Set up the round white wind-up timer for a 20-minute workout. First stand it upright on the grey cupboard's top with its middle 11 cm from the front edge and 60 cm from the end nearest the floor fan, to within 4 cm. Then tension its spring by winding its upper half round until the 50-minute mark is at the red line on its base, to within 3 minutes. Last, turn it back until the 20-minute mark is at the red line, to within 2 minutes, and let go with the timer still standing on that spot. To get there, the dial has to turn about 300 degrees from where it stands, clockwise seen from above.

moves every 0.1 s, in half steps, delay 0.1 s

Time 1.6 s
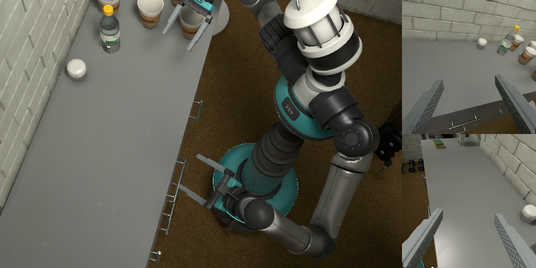C565 R522830465453555431418502558080e597845513 L531819359434547559547465581080e621837320

hold
R491506501502504499500
R475514501501510497500
R452528501501518495500
R428542504505526492500
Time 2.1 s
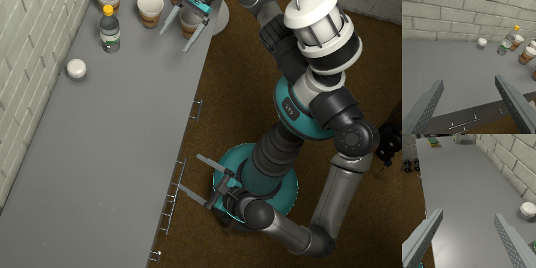C565 R518832465450556434422503562080e596845513 L532819359434547559547465581080e621837320

R412552504507534491500
R404556506507538491500
R404556506507538491500
R404556506506538490500
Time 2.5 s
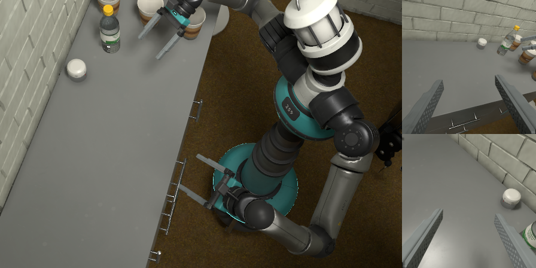C565 R499843466440563451439504579080e589843515 L532819359434547558547465581080e621837320

R404556506507538489500
R403554509508538490500
R405554508507538491500
R406556507506538490500
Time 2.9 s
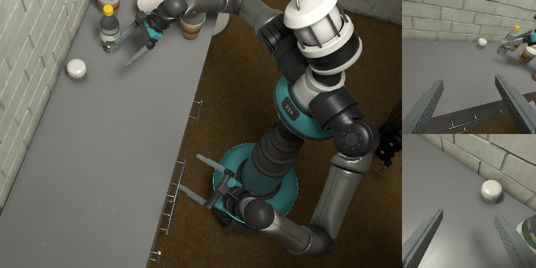C565 R478856467434570471464504593080e574838515 L531819359434547558547465581080e621837320

R407556509507538491500e414480470
R411552511507538491500e418492456
R428540508505530492500
R449528505504522495500
